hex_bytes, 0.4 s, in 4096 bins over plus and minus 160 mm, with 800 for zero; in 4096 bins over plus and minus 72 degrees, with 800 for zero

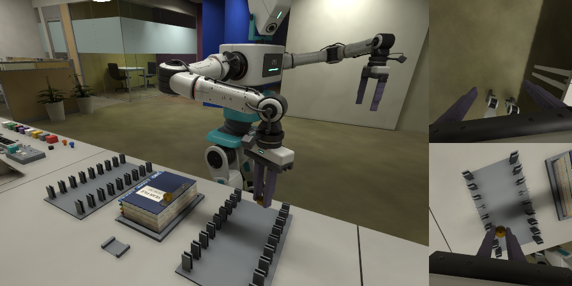R 138 380 521, 0 100 0, -55 0 83, 27. L 686 211 1000, 0 100 0, -14 0 -99, 128. Base. Camera 512, 0 38 93, 100 -1 0

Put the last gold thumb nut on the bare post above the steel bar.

A5ABE67677EB80362EDBA800800800800800800000800800800
